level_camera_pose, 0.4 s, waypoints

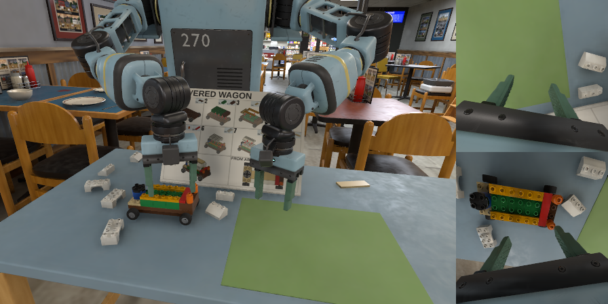R -119 305 534, -1 100 0, 97 0 25, 80. L 112 334 546, 0 100 -1, -78 0 62, 65. Base. Camera 401, 1 37 93, 100 -2 0
R470576384499600500597500525080 L528584386500600499422500562065 B500500500

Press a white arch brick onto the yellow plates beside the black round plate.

R454578377500600500559500581080
